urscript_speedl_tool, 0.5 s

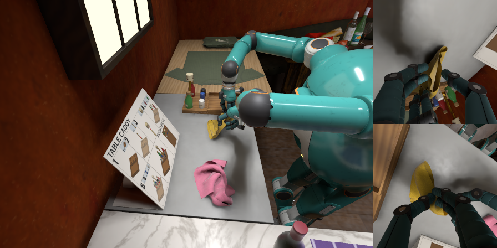R 174 616 873, 1 100 0, 43 -1 -90, 0, tips 0 -7 145, 12 3 147, -12 5 147. L 154 630 805, -41 84 36, -91 -38 -16, 24, tips 0 21 145, 12 -20 146, -12 -20 146. Base. Camera 711, -2 61 79, 100 4 0

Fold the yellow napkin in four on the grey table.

speedl(in_tool([0.000, 0.000, 0.000, 0.00, 0.00, 0.00]), a=5) # right
rq_move(255) # right
set_thumb([0.000, 0.000, 0.000]) # right
set_index([0.000, 0.000, 0.000]) # right
set_middle([0.000, 0.000, 0.000]) # right
speedl(in_tool([-0.001, 0.000, 0.013, 0.00, 0.00, 0.00]), a=5) # left
rq_move(236) # left
set_thumb([0.000, -0.003, 0.003]) # left
set_index([0.000, 0.009, 0.004]) # left
set_middle([0.000, 0.009, 0.004]) # left
set_base([0.000, 0.000, 0.000])
